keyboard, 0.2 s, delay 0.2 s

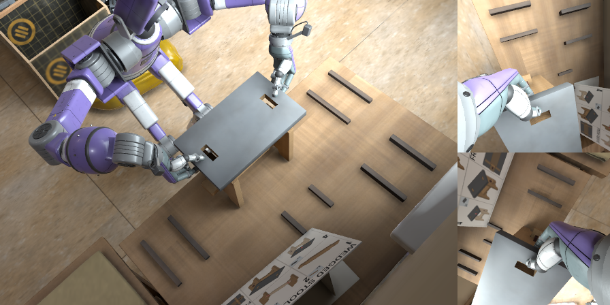R -203 1072 523, 80 40 45, -29 91 -30, 8, tips 16 32 124, 15 65 125, 7 45 62, -10 43 56. L 11 1073 721, -36 38 -85, -32 -91 -27, 9, tips 16 -31 124, 15 -63 125, 7 -45 63, -10 -43 55. Base. Camera 1332, -10 89 45, 99 12 0

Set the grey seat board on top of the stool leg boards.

R> f5 w1 x8 L> f5 w2 x9
